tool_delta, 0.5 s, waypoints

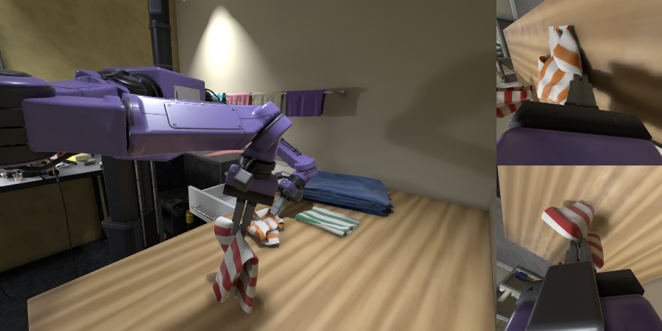R -16 242 410, -23 97 1, 97 23 -7, 8. L 102 384 760, -59 73 -35, 62 68 38, 3. Base. Camera 1230, 0 26 97, 100 -1 0

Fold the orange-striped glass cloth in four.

R500500500500500500498 L498506498510504505503 B500500500
